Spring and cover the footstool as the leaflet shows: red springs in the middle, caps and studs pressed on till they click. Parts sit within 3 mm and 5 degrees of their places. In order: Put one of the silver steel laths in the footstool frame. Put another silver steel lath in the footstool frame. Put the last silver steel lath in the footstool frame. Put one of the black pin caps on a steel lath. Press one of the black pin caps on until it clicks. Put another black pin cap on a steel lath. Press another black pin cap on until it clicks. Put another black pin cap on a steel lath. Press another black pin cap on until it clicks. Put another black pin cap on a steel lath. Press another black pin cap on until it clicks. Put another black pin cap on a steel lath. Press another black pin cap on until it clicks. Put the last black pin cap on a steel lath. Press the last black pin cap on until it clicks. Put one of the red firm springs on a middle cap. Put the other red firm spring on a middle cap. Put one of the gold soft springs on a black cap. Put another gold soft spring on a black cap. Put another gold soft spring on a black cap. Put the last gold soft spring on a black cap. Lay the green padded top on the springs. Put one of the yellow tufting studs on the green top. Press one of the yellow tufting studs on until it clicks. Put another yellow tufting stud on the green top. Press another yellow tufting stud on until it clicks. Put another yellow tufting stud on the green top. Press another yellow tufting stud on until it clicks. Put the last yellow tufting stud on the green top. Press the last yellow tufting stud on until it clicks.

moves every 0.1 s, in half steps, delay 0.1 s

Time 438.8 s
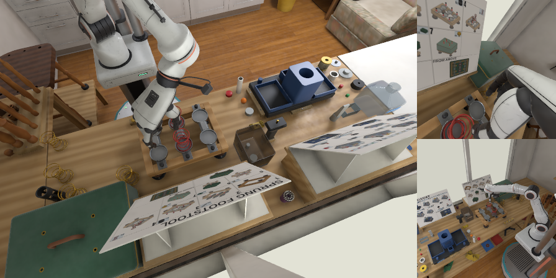C562 R457641327499600499429498430051t522516677i521616678m509562605r486558594l469555585e409548426

R405544459500512500500
R407546459498512502500
R408546462498512502500
R410548462500512502500
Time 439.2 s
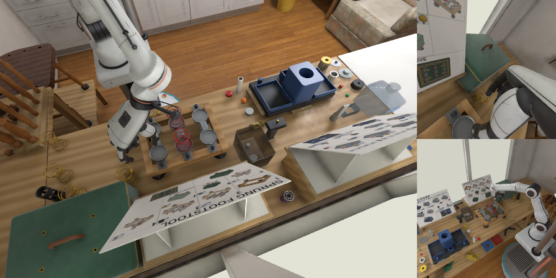C562 R437650317499600499423499436051t522516677i521616678m509562605r486558594l469555585e404548421

R414550463498510502500
R423552467498510502500
R443544477498508500500
R462538486498506500500
